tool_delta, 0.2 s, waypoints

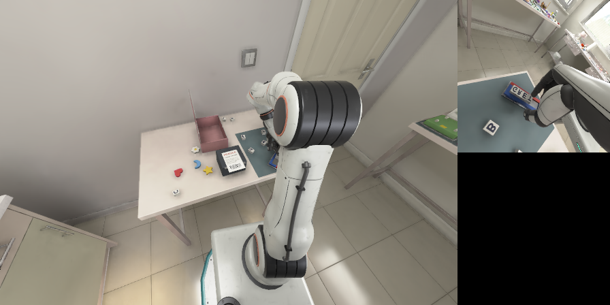R 238 576 504, -3 100 -5, 82 0 -57, 24, tips 22 35 177, 22 97 178, 9 62 105, -14 57 93, -30 56 84. Base. Camera 633, 0 76 65, 100 0 0

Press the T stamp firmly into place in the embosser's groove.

R498490502500514500501t500500500i500500500m500499499r500500500l500500499 B500501500
